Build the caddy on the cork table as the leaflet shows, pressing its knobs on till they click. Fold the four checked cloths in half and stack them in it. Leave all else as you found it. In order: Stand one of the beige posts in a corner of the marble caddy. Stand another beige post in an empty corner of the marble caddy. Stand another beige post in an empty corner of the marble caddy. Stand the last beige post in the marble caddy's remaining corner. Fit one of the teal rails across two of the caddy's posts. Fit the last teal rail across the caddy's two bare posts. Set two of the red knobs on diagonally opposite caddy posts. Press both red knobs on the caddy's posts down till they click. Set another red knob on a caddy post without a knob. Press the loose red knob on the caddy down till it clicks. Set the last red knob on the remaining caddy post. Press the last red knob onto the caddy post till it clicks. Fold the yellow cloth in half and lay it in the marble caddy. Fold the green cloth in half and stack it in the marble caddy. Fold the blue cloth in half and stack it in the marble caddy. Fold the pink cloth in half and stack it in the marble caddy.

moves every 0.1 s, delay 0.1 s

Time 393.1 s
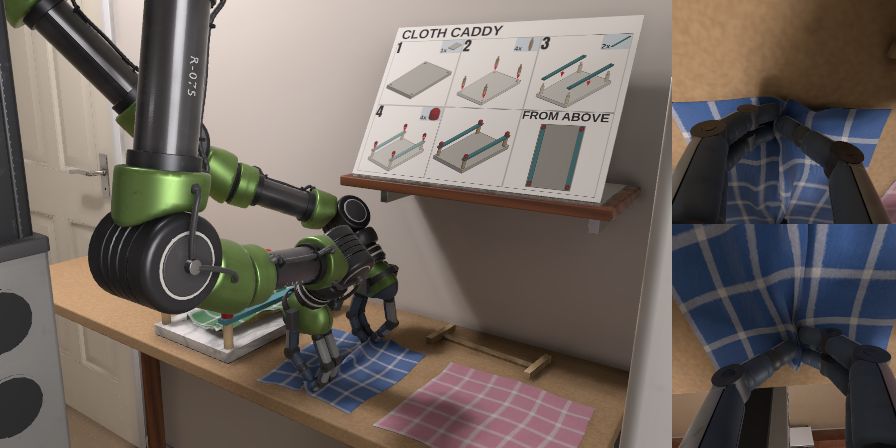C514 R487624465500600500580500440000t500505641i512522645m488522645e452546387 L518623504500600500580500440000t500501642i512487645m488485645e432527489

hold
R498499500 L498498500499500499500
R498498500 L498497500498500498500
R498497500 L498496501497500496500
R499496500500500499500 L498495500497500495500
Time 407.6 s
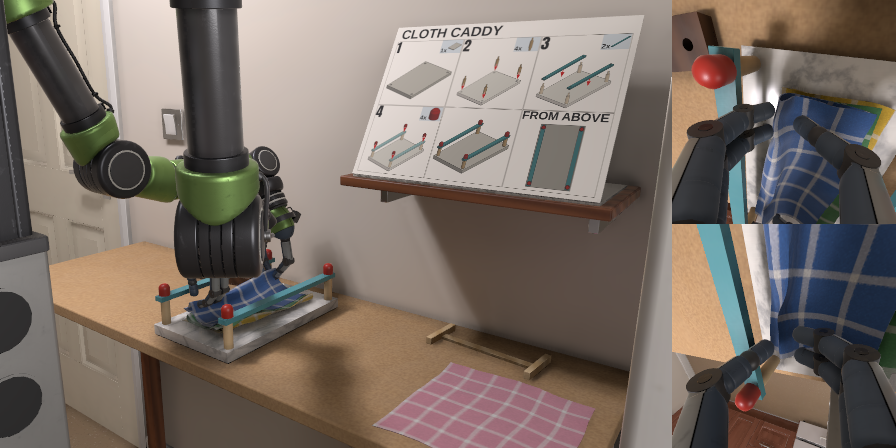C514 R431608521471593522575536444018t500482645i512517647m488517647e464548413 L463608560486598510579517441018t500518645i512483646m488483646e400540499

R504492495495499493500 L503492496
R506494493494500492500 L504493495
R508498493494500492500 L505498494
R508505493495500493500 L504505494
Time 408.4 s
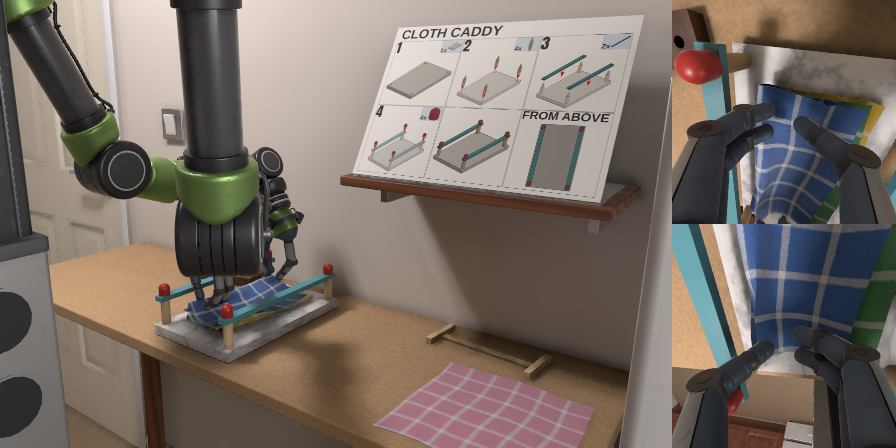C514 R435609518483598513578521442018t500482645i512517647m488517647e464548415 L464609557486598510579518442018t500518645i512483646m488483646e401540498

R499510500 L499510500
R500508499 L499509499
R500505499
hold
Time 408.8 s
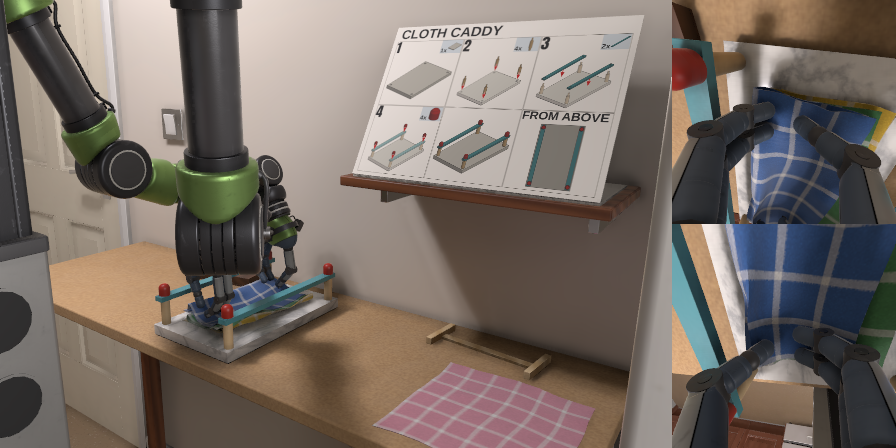C514 R435613518483598513579521442018t500482645i512517647m488517647e464548415 L464613558486598510579517441018t500518645i512483646m488483646e401540498

hold
hold
hold
R500495499 L500495499
R500490499 L500490499
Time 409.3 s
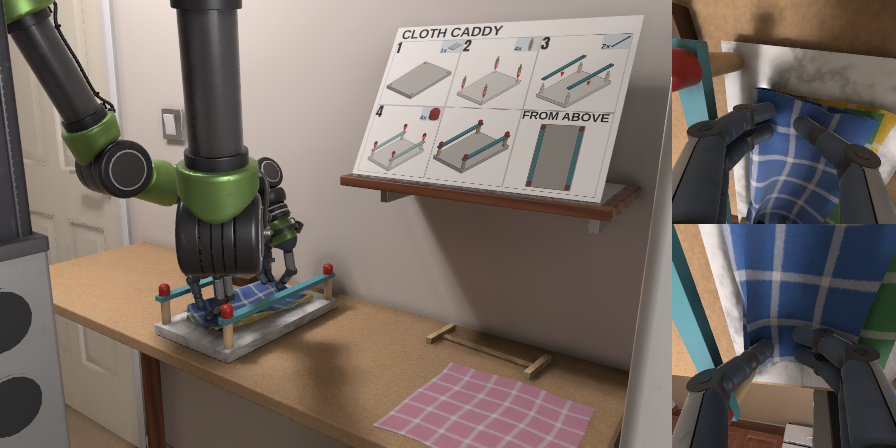C514 R435614518483598513578521442018t500482645i512517647m488517647e464548416 L464614558486598510579517441018t500518645i512483646m488483646e401540498

R500485498 L500486499
R500483498 L500483498
R501479498 L501479497499500499500
R502477497499500500500 L501476496
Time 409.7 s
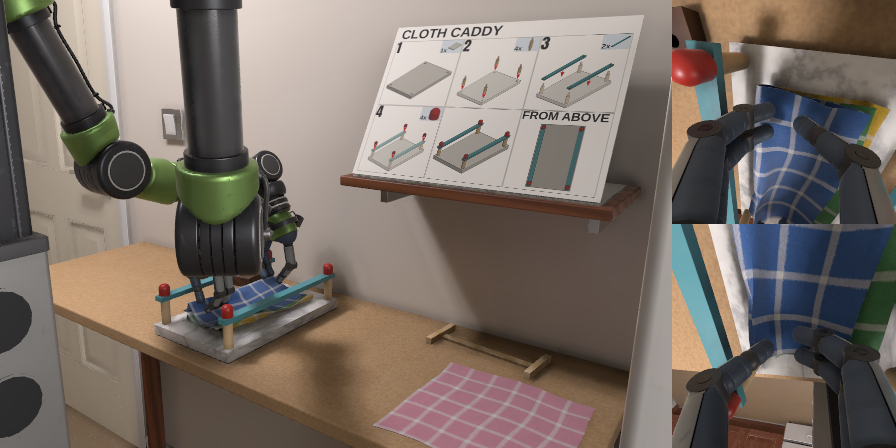C514 R435609518483598513578521442018t500482645i512517647m488517647e464548415 L464609557486598510579517441018t500518645i512483646m488483646e401540498

R505476493498500498500 L503475491497500496500
R508476489498500497500 L505476486494500493500
R510476485497500496500 L508477481492500489500
R512477483497500496500 L509477479491500488500
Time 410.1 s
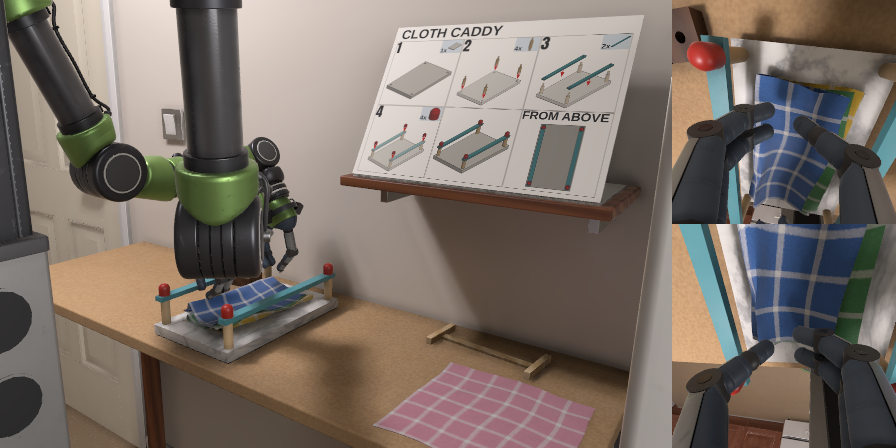C514 R437601516485598511579518441018t500482645i512517647m488517647e464548413 L466601554491599506580511441018t500518645i512483646m488483646e400541497

R511479484497500496500 L509479478491500488500
R510481485497500496500 L508482480492500489500
R509484487497500496500 L507484483493500490500
R508486489497500497500 L505486485493500491500
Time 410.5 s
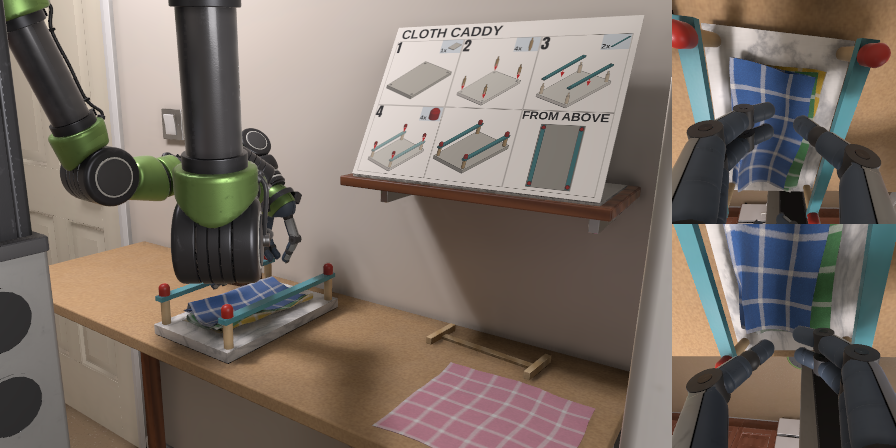C514 R441595511490599508580513441018t500482645i512517647m488517647e464548410 L469595548505600497580494441018t500518645i512483646m488483646e397543494

R507489491498500497500 L504488488494500493500
R505490492 L504490490495500494500
R504494494499500499500 L503494493
R502496497
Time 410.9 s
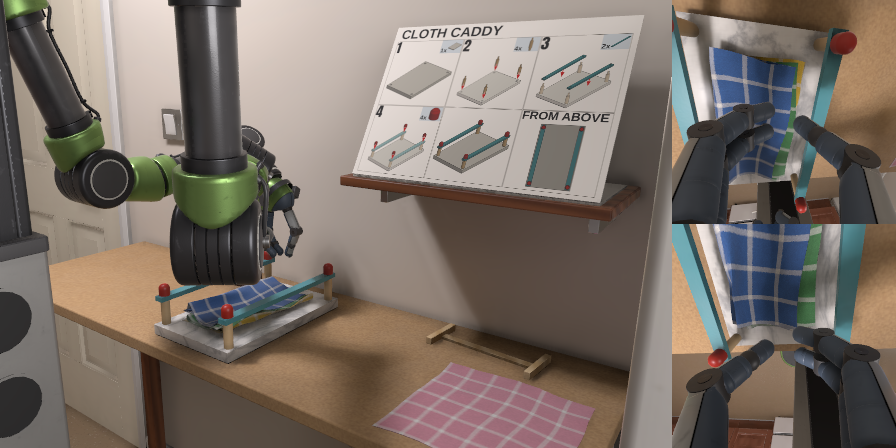C514 R443591508493600506580510441018t500482645i512517647m488517647e464549408 L471591544513599490579484441018t500518645i512483646m488483646e395544493

hold
hold
hold
R504500494499500499500t500496500i500505500m500504500 L504499494499500498500t500505500i500496500m500495500
R509500489499500498500t500491500i500509500m500509500 L509499490498500496500t500510500i500491500m500491500
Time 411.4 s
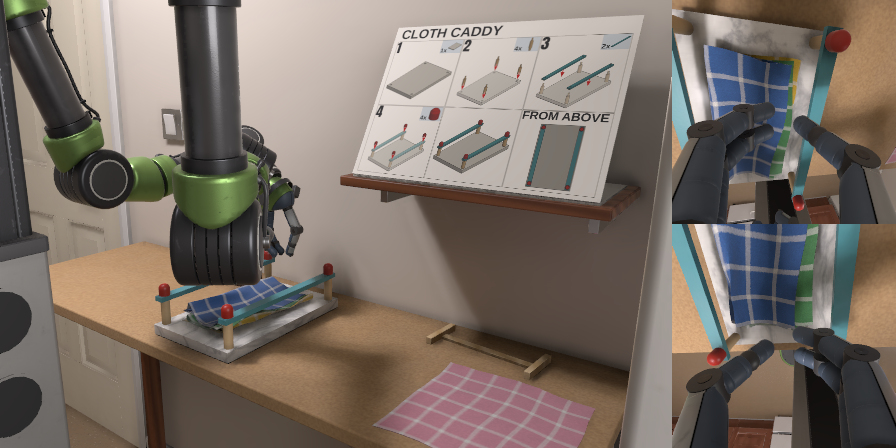C514 R443591507493600505580509440018t500482645i512517647m488517647e464549408 L471591543514598489579483442018t500518645i512483646m488483646e395544493

R515499484498500497500 L514499485496500494500t500509500
R519499481498500497500i500506500 L517500482495500493500
R522499477498500497500 L520500478494500491500
R526500474497500496500 L524500475493500490500
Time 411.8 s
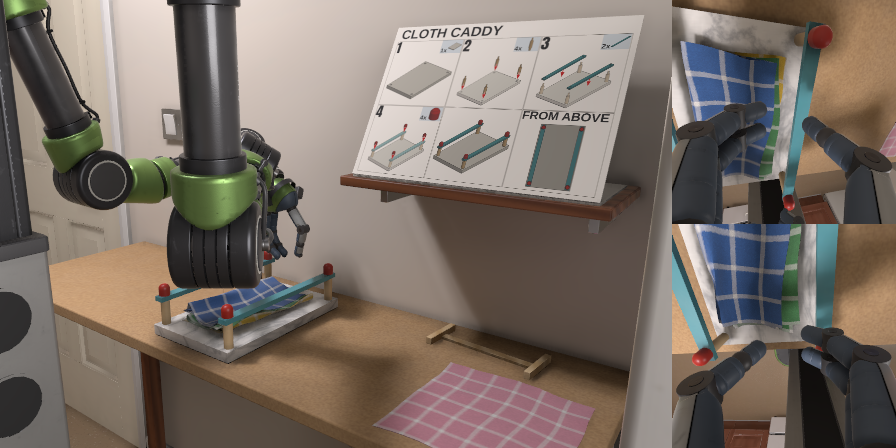C514 R447590503495600504580506440034t500474645i512525647m488525647e464549405 L475591539519597486578476442035t500527646i512475646m488475646e395544492

R530500469496500495500 L529500470491500488500
R535500466496500494500 L533500467490500487500
R538502463496500495500 L535502464490500486500
R540505461497500495500 L537505463490500486500
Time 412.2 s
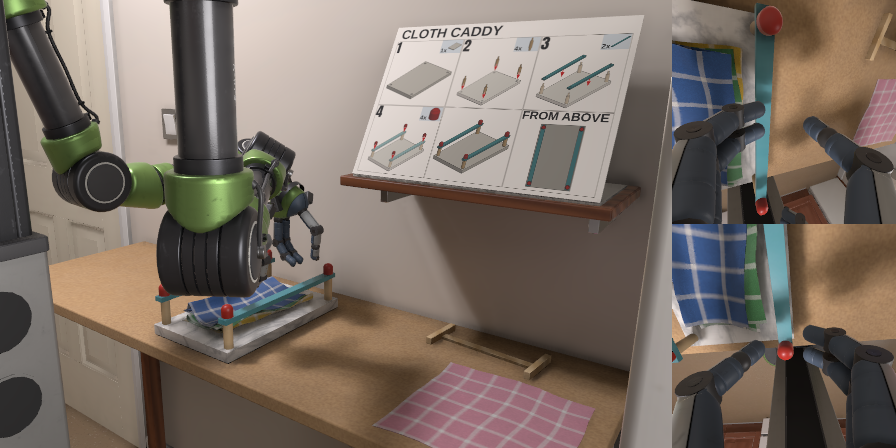C514 R457591494500600500580500440036t500473645i512526647m488526647e464548398 L484591530531592477574461445036t500527646i512474646m488474646e395544490

R541508462497500496500 L538508462491500487500
R540511463 L538511463492500488500
R538512466498500497500 L536512465493500490500
R534512468 L533512468493500491500
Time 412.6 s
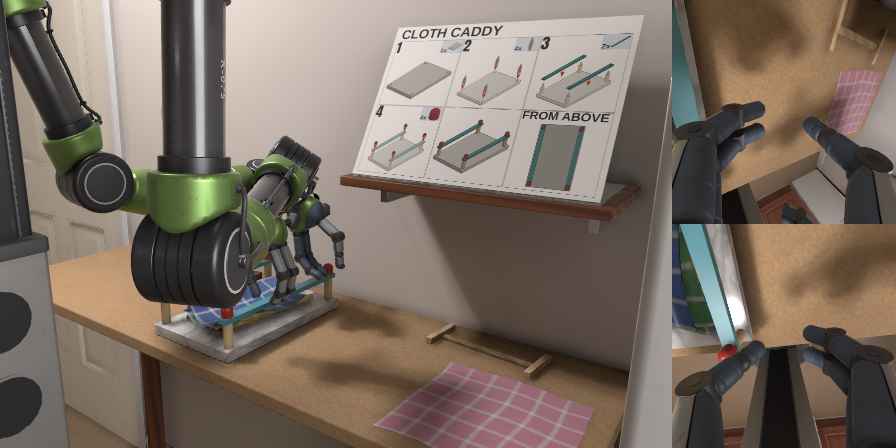C514 R471593482504600497580495440036t500473645i512526647m488526647e461548390 L497593518544584467567445450036t500527646i512474646m488474646e397544488

R530510472 L528511471494500492500
R526509476499500498500 L524510475495500493500
R521508480 L520508479496499494500
R518507483 L517507482497499495500
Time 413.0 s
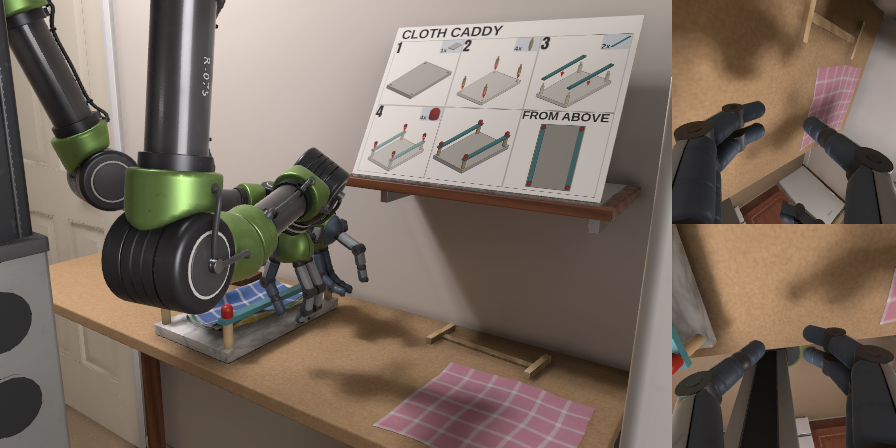C514 R482597472506600496580493440036t500473645i512526647m488526647e456546386 L508597508551577461562436454036t500527646i512474646m488474646e401543488

R515506485499500499500 L514506485497500496500
R512504488 L512505487498500496500
R508503492
L503501496
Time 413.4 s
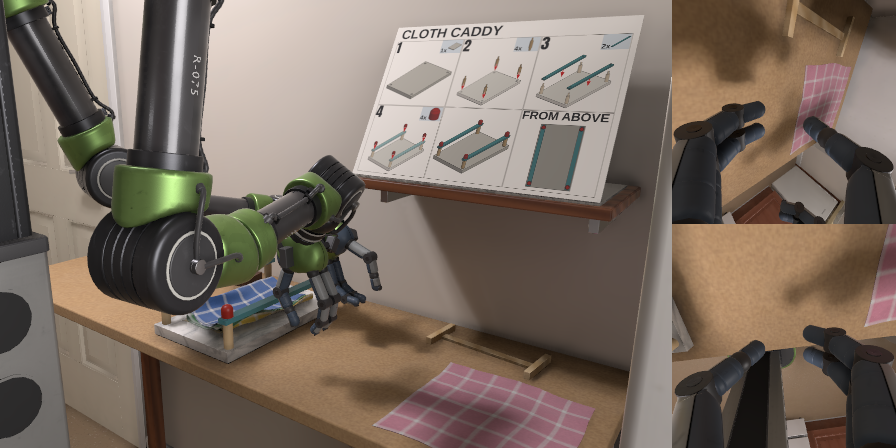C514 R488599467507600496580492440036t500473645i512526647m488526647e453546385 L514599502555573459558431457036t500527646i512474646m488474646e404542488

hold
hold
L499499499
hold
B500497500
